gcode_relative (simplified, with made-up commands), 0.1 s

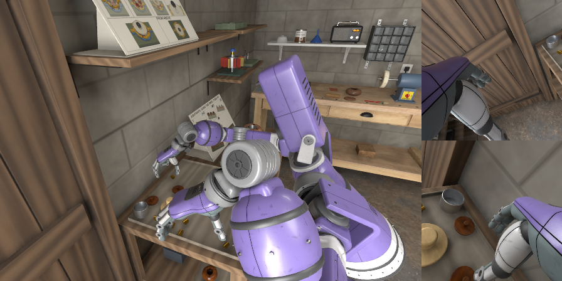R 643 -111 963, 0 0 -100, 95 32 0, 73, tips 15 3 124, 23 91 126, 6 91 125, -10 40 66. L 370 350 1202, 0 0 -100, -100 0 0, 96, tips 15 12 123, 21 -106 124, 4 -106 125, -13 -107 122. Base. Camera 258 654 1592, 20 -85 -49, -98 -22 -2

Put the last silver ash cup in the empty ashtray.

T1 G91 G1 X9.7 Y19.6 Z-0.2 A0.0 B0.0 C1.4 S73.1
